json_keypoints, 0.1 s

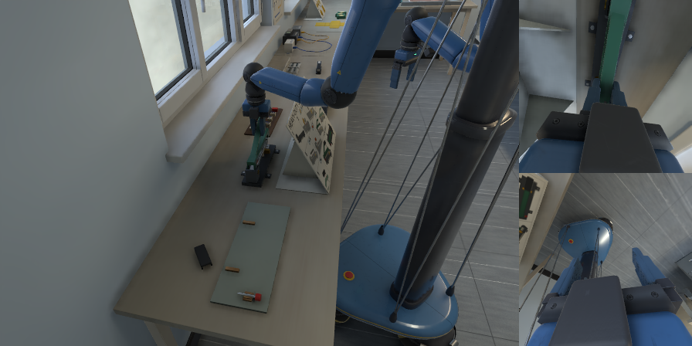R 261 -240 996, 0 0 -100, 0 -100 0, 94. L 477 303 889, 0 -1 -100, 76 65 -1, 22. Base. Camera -397 892 1501, 66 -44 -61, -59 -81 -6
{"right": {"points": [260.7, -239.8, 1115.7, 260.6, -182.8, 995.7, 260.6, -296.8, 995.7]}, "left": {"points": [476.5, 304.9, 1009.2, 492.8, 316.9, 889.1, 460.9, 290.0, 889.4]}, "base": [0.0, 0.0, 0.000]}

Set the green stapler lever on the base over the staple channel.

{"right": {"points": [260.3, -239.9, 1115.8, 260.2, -182.9, 995.8, 260.2, -296.9, 995.8]}, "left": {"points": [476.5, 305.0, 1003.9, 488.1, 312.8, 883.9, 465.9, 294.1, 884.0]}, "base": [0.1, 0.0, 0.000]}
